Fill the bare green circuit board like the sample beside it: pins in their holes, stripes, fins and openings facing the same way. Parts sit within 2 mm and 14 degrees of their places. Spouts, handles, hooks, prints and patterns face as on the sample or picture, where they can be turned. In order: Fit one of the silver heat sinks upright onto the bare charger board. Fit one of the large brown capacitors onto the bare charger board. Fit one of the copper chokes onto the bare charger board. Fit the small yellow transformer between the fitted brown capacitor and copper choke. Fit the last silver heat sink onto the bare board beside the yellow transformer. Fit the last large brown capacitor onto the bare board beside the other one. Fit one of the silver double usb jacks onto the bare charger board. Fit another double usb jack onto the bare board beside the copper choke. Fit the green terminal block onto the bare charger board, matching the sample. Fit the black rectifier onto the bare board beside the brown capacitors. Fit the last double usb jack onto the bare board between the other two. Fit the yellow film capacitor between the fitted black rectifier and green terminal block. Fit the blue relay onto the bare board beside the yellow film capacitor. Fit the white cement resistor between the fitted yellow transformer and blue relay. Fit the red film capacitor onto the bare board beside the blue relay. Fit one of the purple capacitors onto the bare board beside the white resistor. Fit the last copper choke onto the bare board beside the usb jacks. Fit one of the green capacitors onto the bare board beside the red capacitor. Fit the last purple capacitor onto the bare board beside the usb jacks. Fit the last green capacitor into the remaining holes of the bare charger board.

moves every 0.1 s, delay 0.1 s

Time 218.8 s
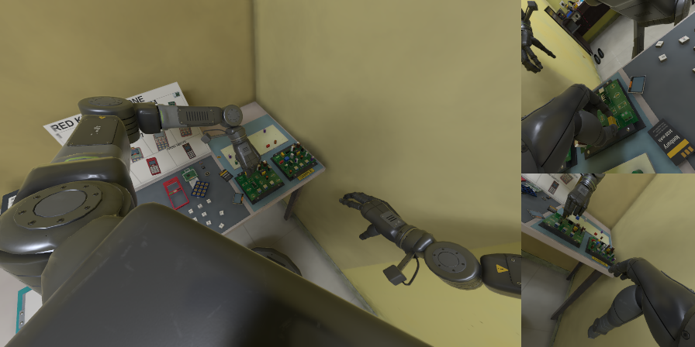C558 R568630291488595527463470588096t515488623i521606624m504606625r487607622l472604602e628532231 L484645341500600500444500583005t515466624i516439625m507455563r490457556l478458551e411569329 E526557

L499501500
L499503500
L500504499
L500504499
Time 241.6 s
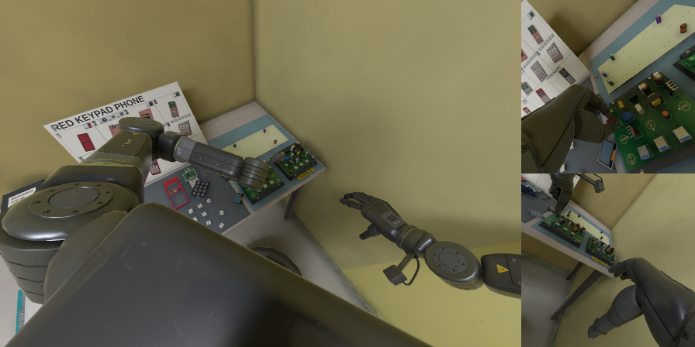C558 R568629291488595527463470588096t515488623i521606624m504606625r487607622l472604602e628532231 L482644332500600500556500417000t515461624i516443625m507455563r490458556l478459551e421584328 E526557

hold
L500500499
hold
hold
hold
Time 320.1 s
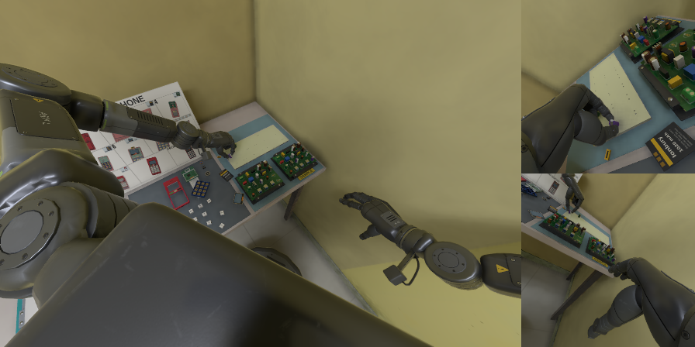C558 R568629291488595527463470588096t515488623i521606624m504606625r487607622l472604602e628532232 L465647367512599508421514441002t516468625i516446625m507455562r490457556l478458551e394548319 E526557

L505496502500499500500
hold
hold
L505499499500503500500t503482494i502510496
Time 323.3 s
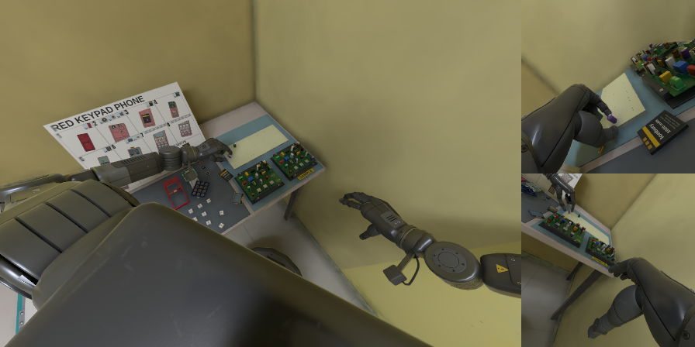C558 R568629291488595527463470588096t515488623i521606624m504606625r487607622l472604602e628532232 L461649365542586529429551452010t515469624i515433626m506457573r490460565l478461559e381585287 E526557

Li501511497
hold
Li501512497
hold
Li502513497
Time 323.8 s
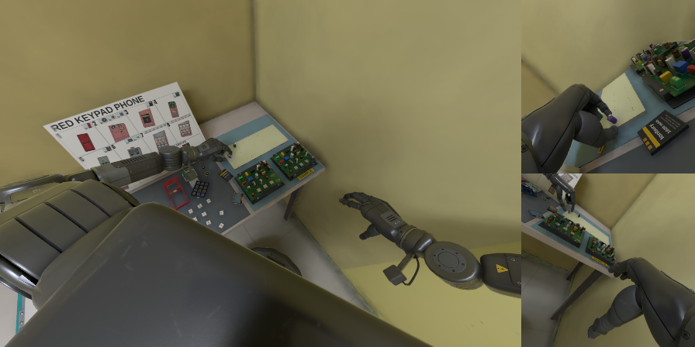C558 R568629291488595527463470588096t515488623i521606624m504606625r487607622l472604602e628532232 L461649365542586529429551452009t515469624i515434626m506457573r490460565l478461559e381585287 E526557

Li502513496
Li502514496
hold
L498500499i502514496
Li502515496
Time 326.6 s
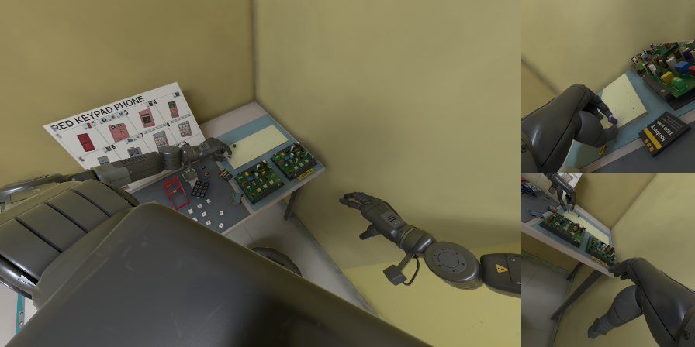C558 R568630291488595527463470588096t515488623i521606624m504606625r487607622l472604602e627532232 L461648365543586529429552452007t515469624i515438625m506457573r490460565l478461559e381585287 E526557

hold
hold
hold
hold
hold
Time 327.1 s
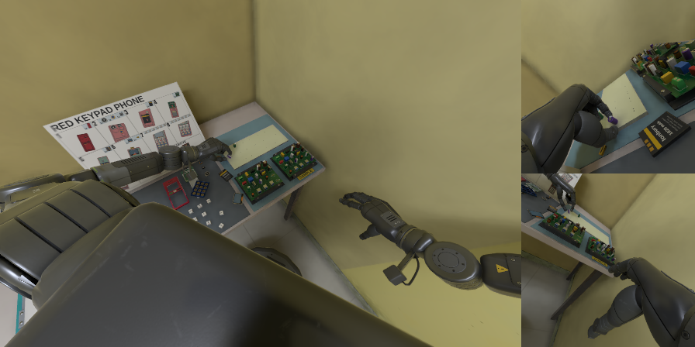C558 R568630291488595527463470588096t515488623i521606624m504606625r487607622l472604602e627532232 L461648365543586529429552452007t515469624i515438625m506457573r490460565l478461559e381585287 E526557

hold
hold
hold
hold
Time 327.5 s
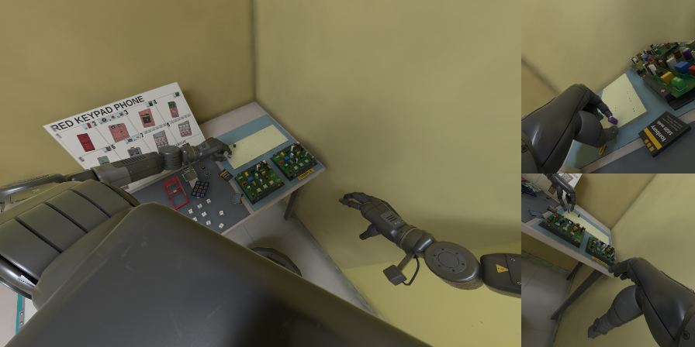C558 R568630291488595527463470588096t515488623i521606624m504606625r487607622l472604602e627532232 L461648365543586529429552452007t515469624i515438625m506457573r490460565l478461559e381585287 E526557

hold
hold
hold
hold
hold
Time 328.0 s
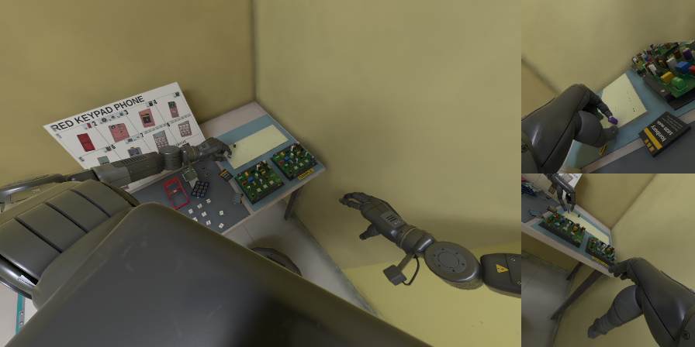C558 R568630291488595527463470588096t515488623i521606624m504606625r487607622l472604602e627532232 L461648365543586529429552452007t515469624i515438625m506457573r490460565l478461559e381585287 E526557

Li502517495
hold
hold
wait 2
Li502516494
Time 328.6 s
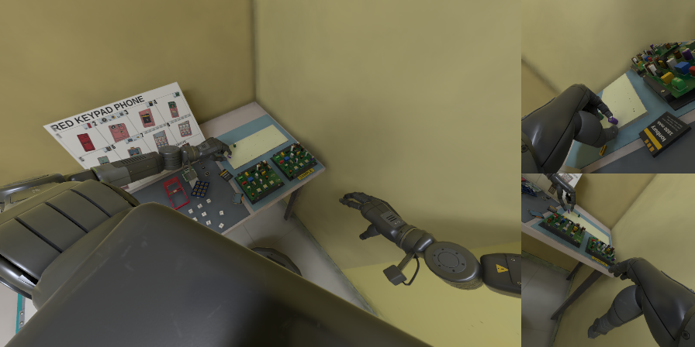C558 R568630291488595527463470588096t515488623i521606624m504606625r487607622l472604602e627532232 L461648365543586529429552452007t515469624i515438626m506457573r490460565l478461559e381585287 E526557

hold
hold
L497503498501500498500t500499500i502513495m500500501r500500501l501500501
L495503497502500496500t500495500i501504499
L494504496502500497500i500501500e503514486
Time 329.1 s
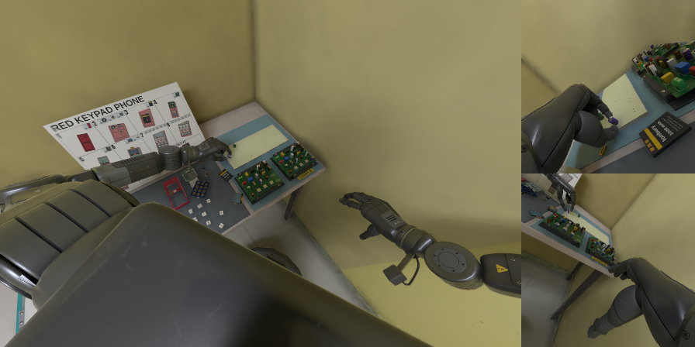C558 R568630291488595527463470588096t515488623i521606624m504606625r487607622l472604602e627532232 L461648365545584530430554453007t515469624i515438625m506457574r490460566l479461560e381588284 E526557

L495503497502500497500t500495500i500502500e504514487
L497503498t500495500e504512489
L498502499501500498500t500496500
Lt500496500
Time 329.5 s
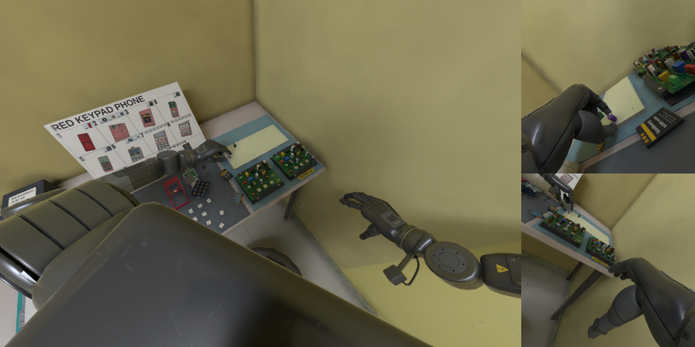C558 R568629291488595527463470588096t515488623i521606624m504606625r487607622l472604602e628532232 L460649364548581533432558455004t515462624i515430627m506457574r490460566l479461560e383593279 E526557

Lt500496500
Lt500498499i501512497
Lt501490496i503522494m500500498r500500498l500499498
Lt502481491i505532489m500500497r500500497l501500497
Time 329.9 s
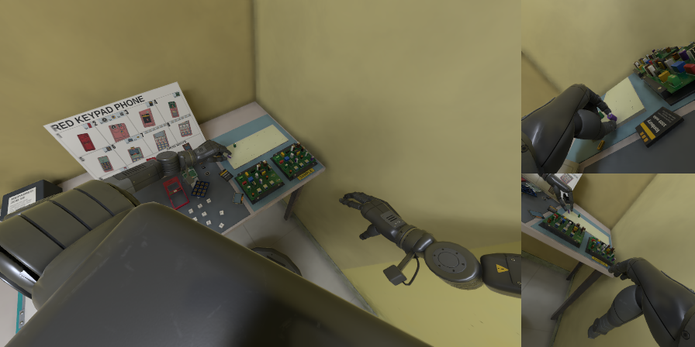C558 R568629291488595527463470588096t515488623i521606624m504606625r487607622l472604602e628532232 L460649364549580533433559455000t515458624i514431627m506456574r490460566l479461560e383593279 E526557

Lt503476487i507538484m500500497r500500497l501500497
Li507537484m500500497r500500497l501500497
Lm500500497r500500497
Lt502480489m500500497r500500497l500500498
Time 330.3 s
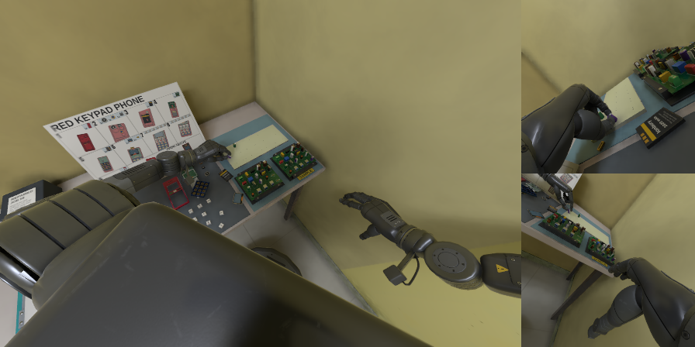C558 R568629291488595527463470588096t515488623i521606624m504606625r487607622l472604602e627532232 L460649364549580533433559455000t516453622i515433627m506456571r490460563l479461556e383593279 E526557

Lm500500497r500500497l500500498
Lm500500497l500500498
Lm500500497r500499497l500499498
L499501499500500500500t501489495i503522494m500500499r500500499l500500499
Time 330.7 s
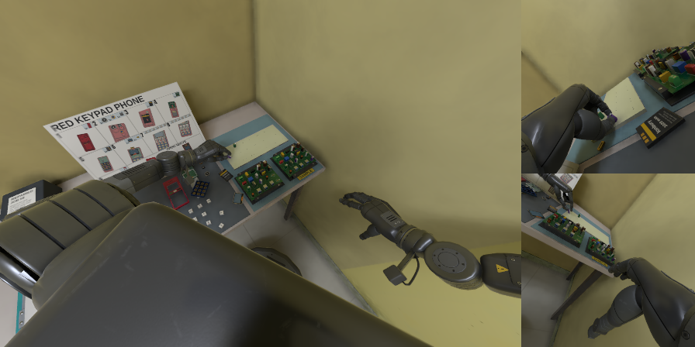C558 R568629291488595527463470588096t515488623i521606624m504606625r487607622l472604602e628532232 L460649364549580533433559455000t516453622i515433627m506456567r490460559l479461554e383593279 E526557

L500502499501500498500t500499500i500502500m500500502r500500501l500500501
L500502499502500497500t500501500i500499500m500500502e507513491
Lt500502500i500499500e507512492
L502501500500500499500i500501499
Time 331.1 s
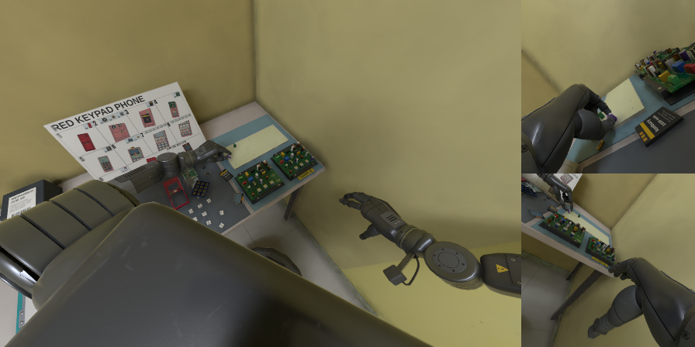C558 R568629291488595527463470588096t515488623i521606624m504606625r487607622l472604602e628532232 L460650364552578535435562456000t516453622i514428627m506456567r490460559l479461554e386598276 E526557

L502500501500500499500
hold
Li500503500
hold
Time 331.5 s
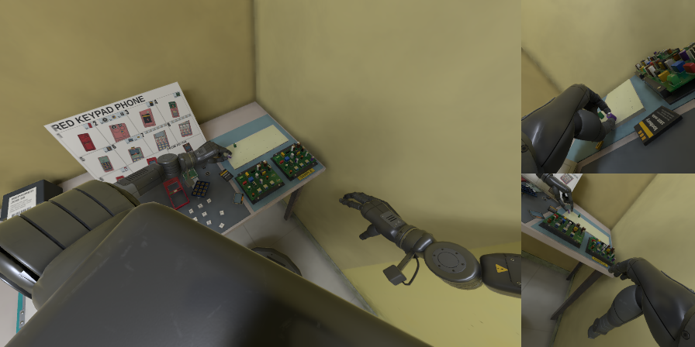C558 R568630291488595528463470588096t515488623i521606624m504606625r487607622l472604602e628532232 L460650364552578535436563457000t516455622i514428627m506456567r490460559l479461554e387599276 E526557

hold
Li501503499
Li501504499
hold
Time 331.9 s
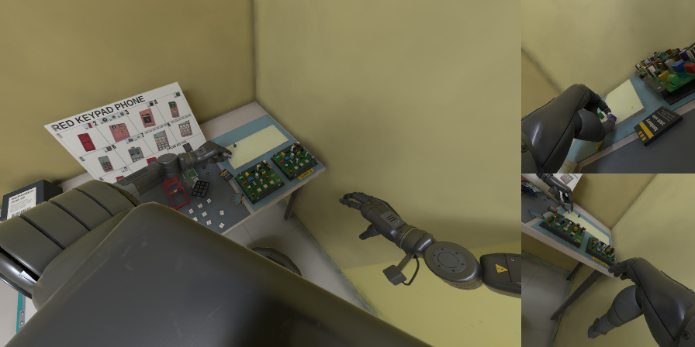C558 R568630291488595527463470588096t515488623i521606624m504606625r487607622l472604602e628532232 L460650364552578535436563457000t516455622i514429627m506456567r490460559l479461554e387599276 E526557

hold
hold
hold
hold
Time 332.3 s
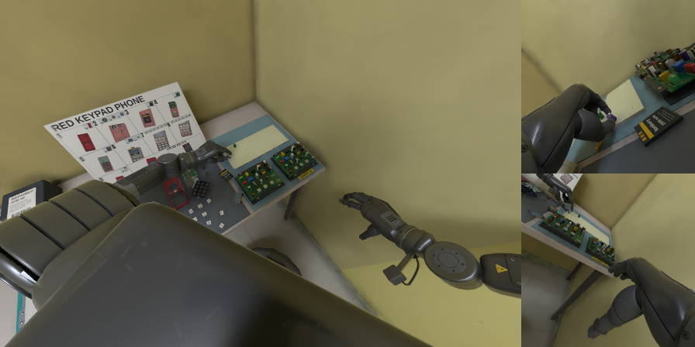C558 R568630291488595527463470588096t515488623i521606624m504606625r487607622l472604602e628532232 L461650364552578535436563457000t516455622i515430626m506456567r490460559l479461554e387599276 E526557

hold
hold
Li500504500
hold
hold
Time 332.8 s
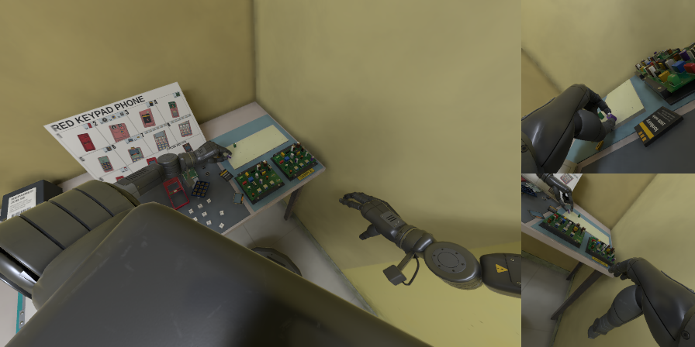C558 R568630291488595527463470588096t515488623i521606624m504606625r487607622l472604602e628532232 L461650364552578535436563457000t516455622i515430627m506456567r490460559l479461554e387599276 E526557

hold
hold
hold
hold
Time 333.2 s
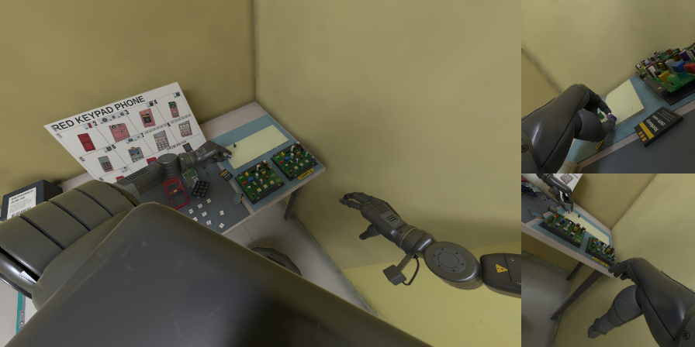C558 R568630291488595527463470588096t515488623i521606624m504606625r487607622l472604602e628532232 L461650364552578535436563457000t516455622i514430627m506456567r490460559l479461554e387599276 E526557

hold
hold
hold
hold
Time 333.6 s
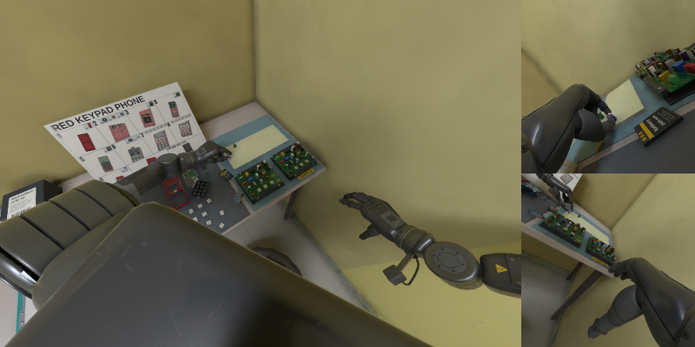C558 R568630291488595527463470588096t515488623i521606624m504606625r487607622l472604602e628532232 L461650364552578535436563457000t516455622i514430627m506456567r490460559l479461554e387599276 E526557

hold
hold
Li501504499
hold
hold
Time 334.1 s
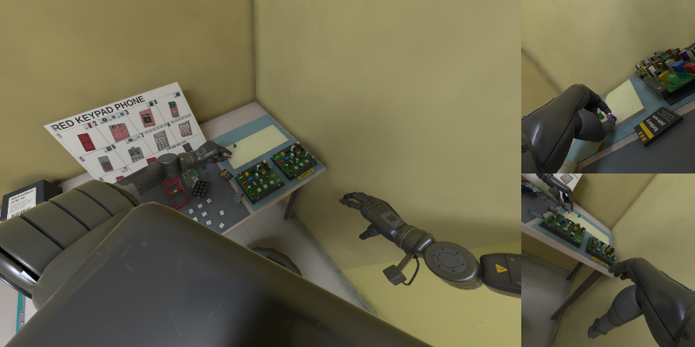C558 R568630291488595527463470588096t515488623i521606624m504606625r487607622l472604602e628532232 L461650364552578535436563457000t516455622i515430627m506456567r490460559l479461554e387599276 E526557

hold
hold
hold
hold
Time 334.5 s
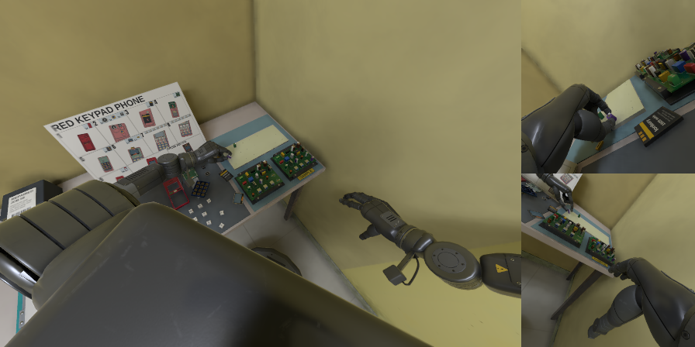C558 R568630291488595527463470588096t515488623i521606624m504606625r487607622l472604602e628532232 L461650364552578535436563456000t516455622i515430626m506456567r490460559l479461554e387599276 E526557

Li500504499
hold
hold
Lt499508502i500508498m500500506r500500505l500500504
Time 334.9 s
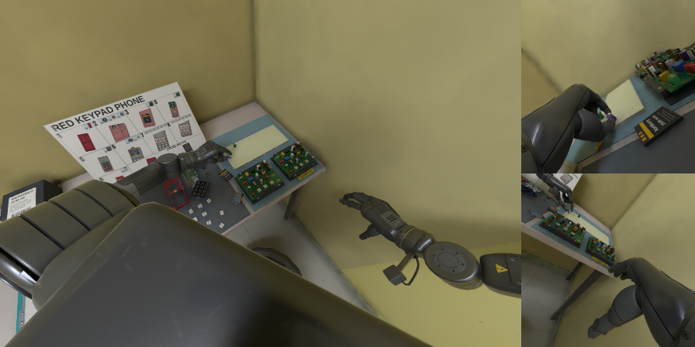C558 R568630291488595527463470588096t515488623i521606624m504606625r487607622l472604602e628532232 L461650364552578535436563457000t516455622i515430626m506456567r490460559l479461554e387599276 E526557

Lt499504501i501510498r500500506l500500505
Lt500498499i502513497m500500502r500500502l501500502
Lt501491497i503518495m500500497r500499498l501499498
Lt501488495i503521493r500500497
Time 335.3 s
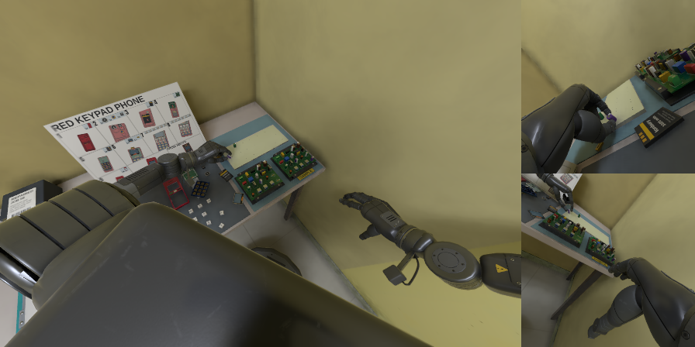C558 R568630291488595527463470588096t515488623i521606624m504606625r487607622l472604602e628532232 L461650364552578535436563457000t515458622i515432626m507456572r490460564l479461558e387599276 E526557

Lt501490496i503519494m500500497r500500497l500500498
Lt501492497m500500497r500500497l500500498
Li503518495m500500497l500499498
Lt501493497i503517495m500500497r500499497l500499498
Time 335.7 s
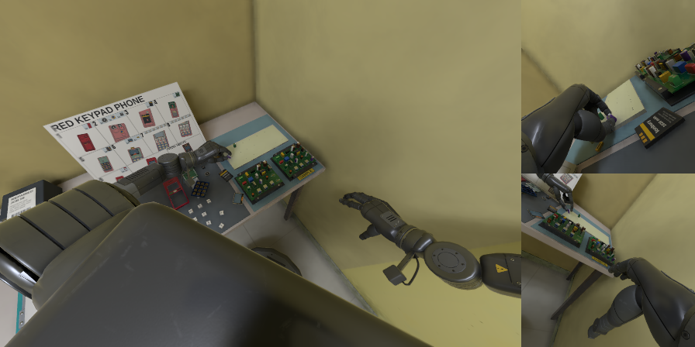C558 R568630291488595527463470588096t515488623i521606624m504606625r487607622l472604602e628532232 L461650364552578535436563457000t516455622i515433625m507456568r490460560l479460555e387599276 E526557

Lm500500497l500499498
Lt500494498i502516496r499499498l500499498
Lt500495498i502515496m500499498
Lr499499499
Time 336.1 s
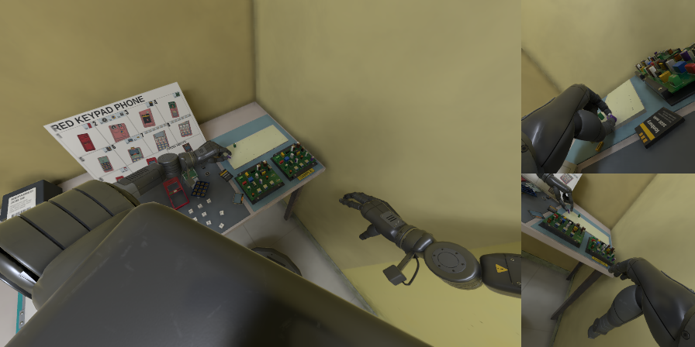C558 R568630291488595527463470588096t515488623i521606624m504606625r487607622l472604602e628532232 L461650364552578535436563457000t516455622i515433626m507456564r490459557l478459552e387599276 E526557

Lt500496498i502514496
Lt500498499i502512497r500499499
hold
hold
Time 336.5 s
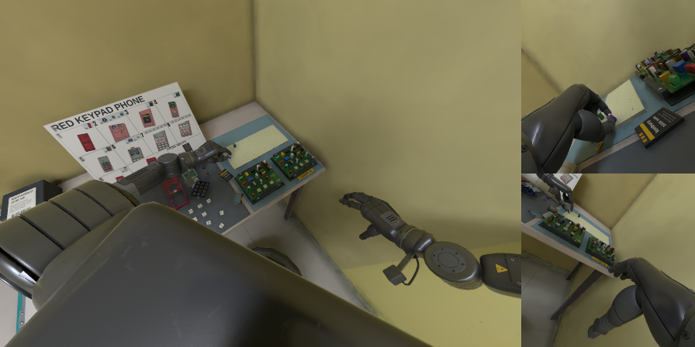C558 R568630291488595527463470588096t515488623i521606624m504606625r487607622l472604602e628532232 L461650364552578535436563457000t516456622i515433626m507455563r490458556l478458551e387599276 E526557

Lt500497499
Li502513497
hold
hold
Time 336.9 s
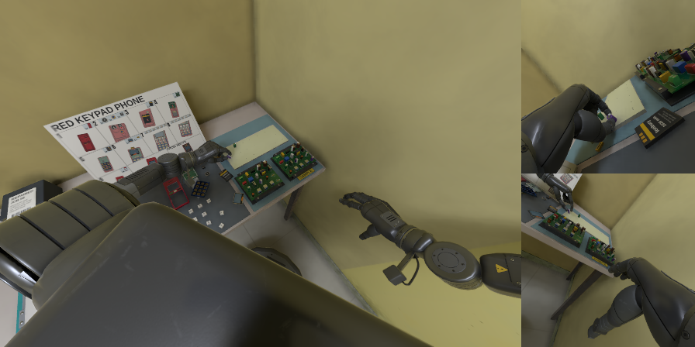C558 R568630291488595527463470588096t515488623i521606624m504606625r487607622l472604602e628532232 L461650364552578535436563457000t516456622i515433626m507455563r490457556l478458551e387599276 E526557

Li502512497
Lt500498499
Li501511497
Lt500499500
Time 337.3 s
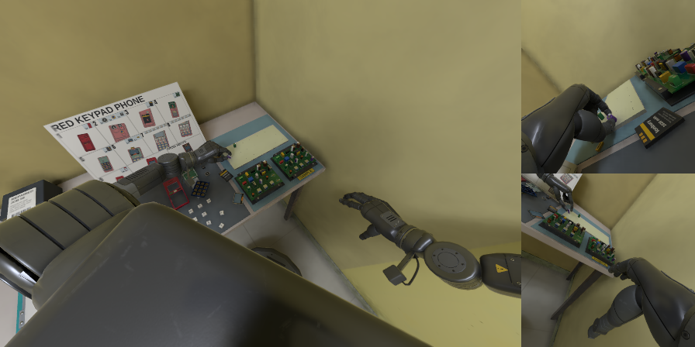C558 R568630291488595527463470588096t515488623i521606624m504606625r487607622l472604602e628532232 L461650364552578535436563457000t516456622i515433626m507455563r490457556l478458551e387599276 E526557

Lt500498500
Lt500497499i502512497
Li502511497
Lt500499499i501510497
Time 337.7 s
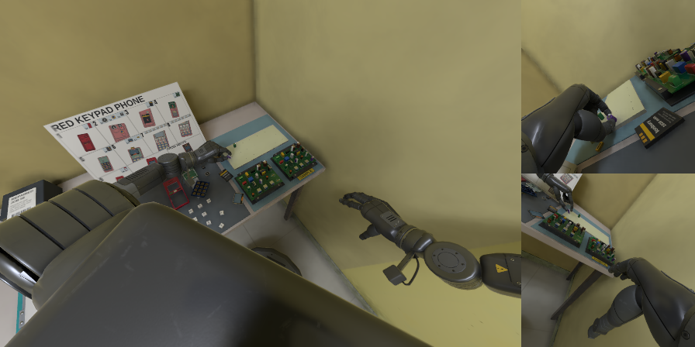C558 R568630291488595527463470588096t515488623i521606624m504606625r487607622l472604602e628532232 L461650364552578535436563457000t516456622i515433626m507455563r490457556l478458551e387599276 E526557

hold
Lt500498499i502511497
Lt501494498i503515496
Lt501489496i503520494
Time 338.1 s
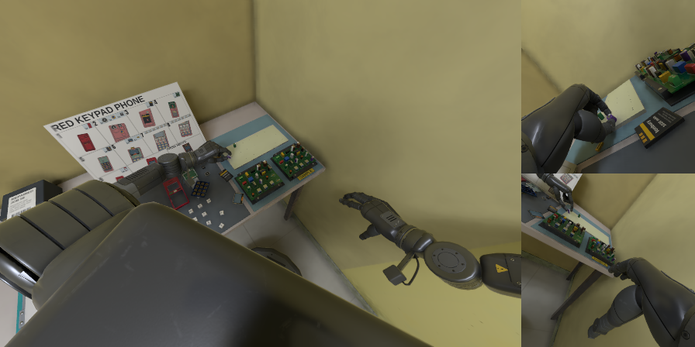C558 R568630291488595527463470588096t515488623i521606624m504606625r487607622l472604602e628532232 L461650364552578535436563457000t516456622i515433625m507455563r490457556l478458551e386599276 E526557

Lt501489496
Lt501490496
Lt501492497i503518495
Lt501493497i503517495
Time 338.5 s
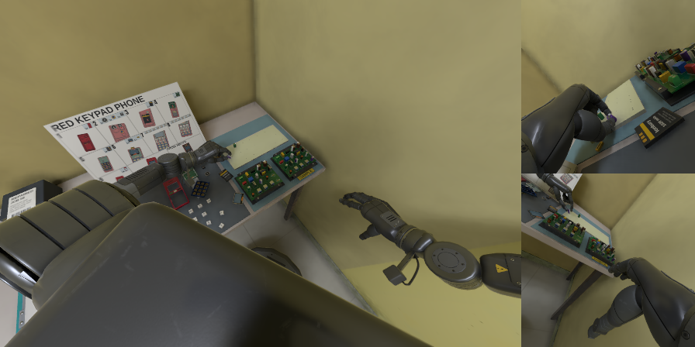C558 R568630291488595527463470588096t515488623i521606624m504606625r487607622l472604602e628532232 L461650364552578535436563457000t516455622i515433625m507455563r490457556l478458551e387599276 E526557

L500500499t501494498i503516496
hold
L500499499t500495498i502515496
hold
Li502514496
L500500499
